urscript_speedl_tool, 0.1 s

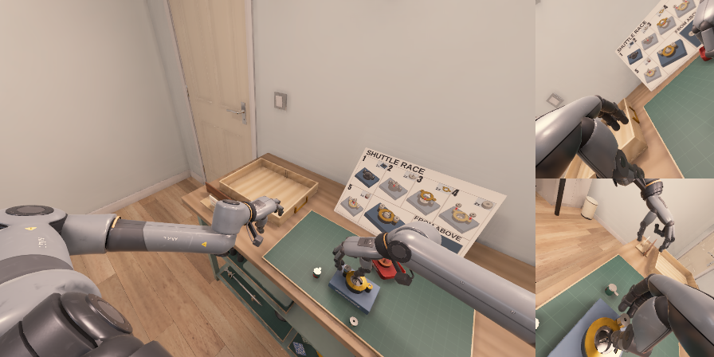R 241 566 340, 0 100 0, -81 1 58, 30, tips 17 23 123, 26 70 125, 6 70 125, -13 40 66. L 7 515 484, 13 94 32, -64 33 -70, 69, tips 16 -4 124, 27 -89 125, 6 -89 125, -13 -40 67. Camera 1440, 0 57 82, 100 0 0

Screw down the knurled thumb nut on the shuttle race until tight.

speedl(in_tool([0.000, 0.006, 0.000, -0.03, 0.00, -1.27]), a=5) # right
rq_move(175) # right
set_thumb([0.000, 0.000, 0.000]) # right
set_index([0.000, 0.000, 0.000]) # right
set_middle([0.000, 0.000, 0.000]) # right
set_ring([0.000, 0.000, 0.000]) # right
speedl(in_tool([0.000, 0.000, 0.000, 0.00, 0.00, 0.00]), a=5) # left
rq_move(71) # left
set_thumb([0.000, 0.000, 0.000]) # left
set_index([0.000, 0.000, 0.000]) # left
set_middle([0.000, 0.000, 0.000]) # left
set_ring([0.000, 0.000, 0.000]) # left
